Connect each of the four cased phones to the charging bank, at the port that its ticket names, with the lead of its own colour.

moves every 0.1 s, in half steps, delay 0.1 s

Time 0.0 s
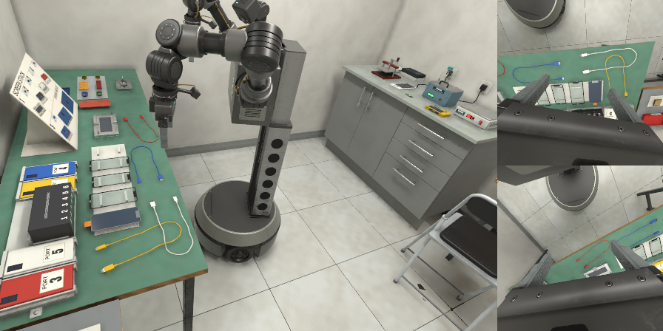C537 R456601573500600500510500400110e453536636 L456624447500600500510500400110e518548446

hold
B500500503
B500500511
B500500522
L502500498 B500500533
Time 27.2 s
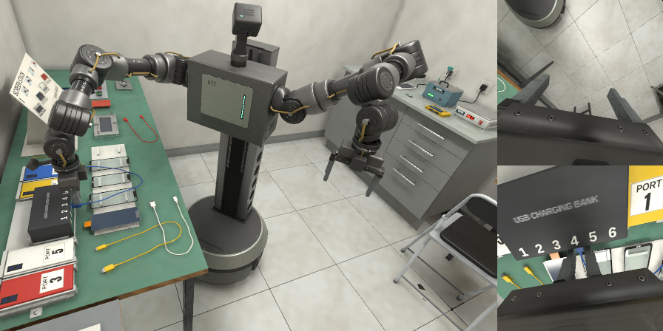C537 R390673419500600500460500591018e391587480 L590624407500600500591500459110e622548461

R493442542
R497456532
R499470522
R500480514
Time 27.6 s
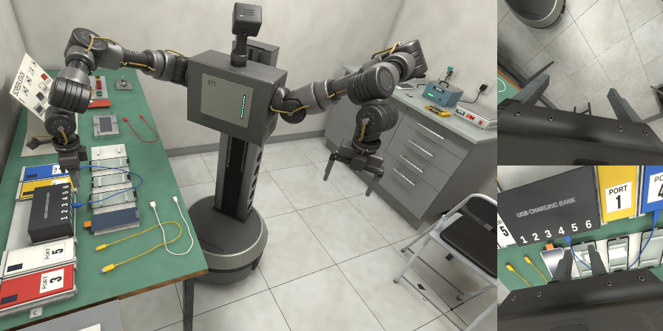C537 R389662427499600499460501591030e386578488 L590624407500600500591500459110e622548461

R500490510
hold
hold
hold
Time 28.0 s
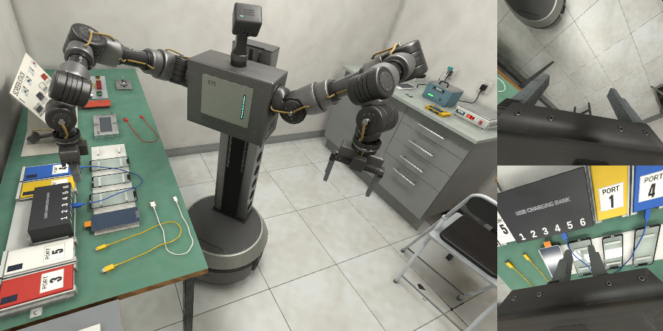C537 R389659429500600499460501591030e384576490 L590624407500600500591500459110e622548461

B502500502
B511500514
B525501532
R500502492 L500504494 B536502549
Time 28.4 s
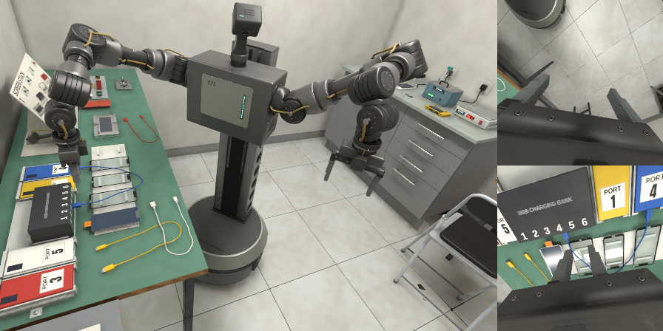C537 R390659426500600499459501591030e384576486 L591623407500600500592500460110e623548461

R504504488 L502506490 B541502554
B537502547
B526501534
R498494510 B512501516
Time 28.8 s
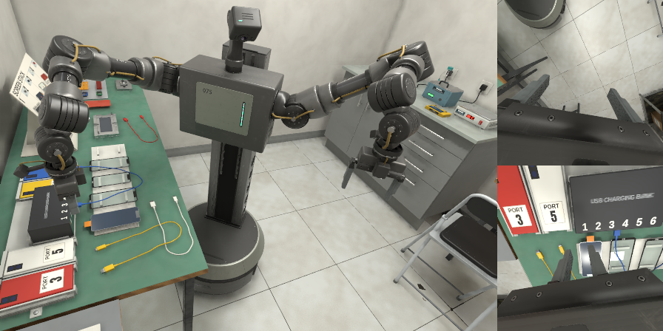C537 R403660393500600500446500584030e389576453 L605625403500600501596500474110e628548463

R494494512 L496494510
hold
hold
hold
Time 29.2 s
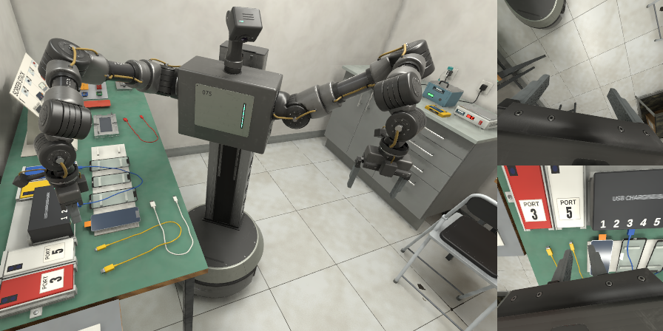C537 R406659389500600499443501582030e390576447 L607623405500600500597500477110e629548463

hold
hold
hold
hold
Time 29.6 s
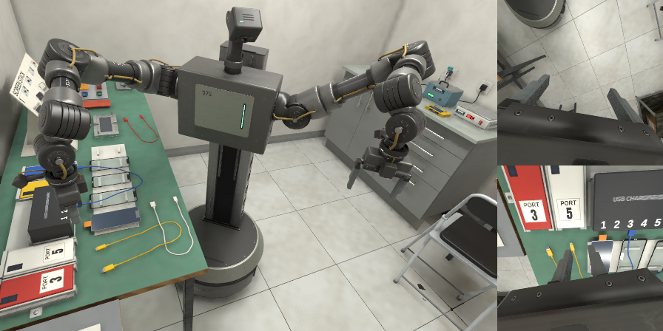C537 R406659388500600499443500582030e390576447 L607624404500600500597500476110e629548463

hold
hold
R512512498
R524524499500498500500
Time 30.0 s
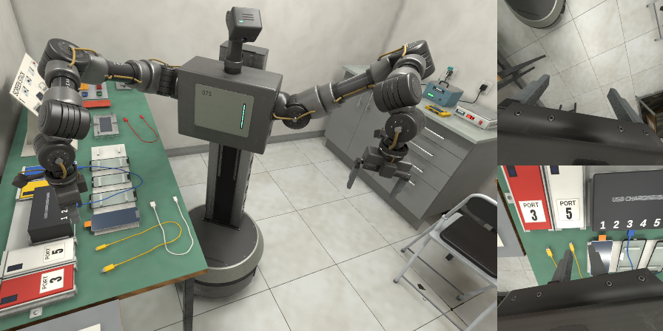C537 R406659388500600499443500582030e390576447 L607624404500600500597500476110e629548463

R542544497
R552556495500498500500
R552554493500498500500
R542544493500498500500
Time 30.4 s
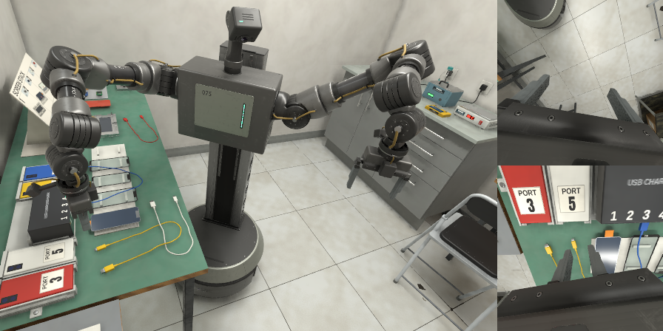C537 R413667388500600499442500582030e392581444 L607624404500600500597500476110e629548463

R528530497500498500500
R516520498
R508510498
hold
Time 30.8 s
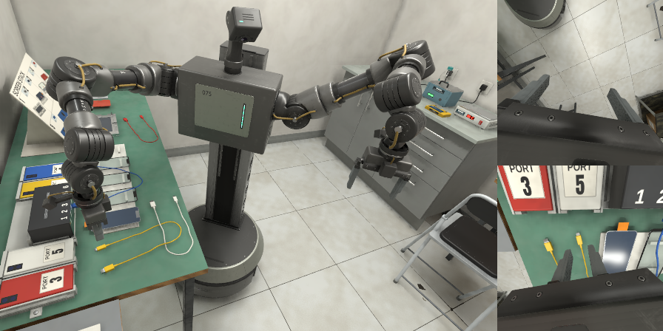C537 R419674387499600500441500581030e395585441 L607624404500600500597500476110e629548463

hold
hold
R498510500
R498522500
